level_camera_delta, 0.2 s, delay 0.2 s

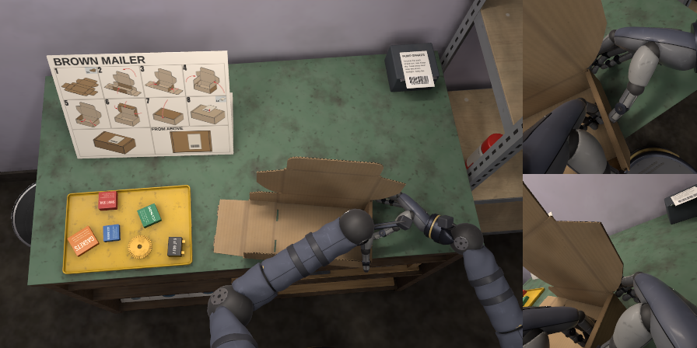R 277 1200 355, -89 44 -12, -9 9 99, 89, tips 13 -7 124, 21 97 126, 4 97 125, -12 98 122, -28 98 106. L 255 1224 271, 20 85 -48, -2 -49 -87, 85, tips 14 5 124, 18 -94 125, 4 -95 125, -13 -91 122, -27 -92 108. Base. Camera 1266, 0 93 36, 100 0 0

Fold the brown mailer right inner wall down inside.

R501502501501490499495t509506501i500502500m500502500r500502500l500501499 L494495498513482498498t501497500i503499500m500500500r500494500l500494498 B500500500
